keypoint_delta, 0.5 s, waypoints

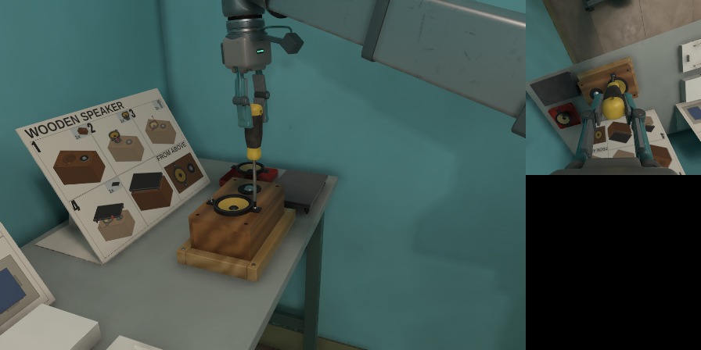R -19 177 670, 6 100 -5, -61 0 -80, 32. Base. Camera 466, -1 40 92, 100 1 0

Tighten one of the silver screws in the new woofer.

R497496493470500493540500534 B500500500
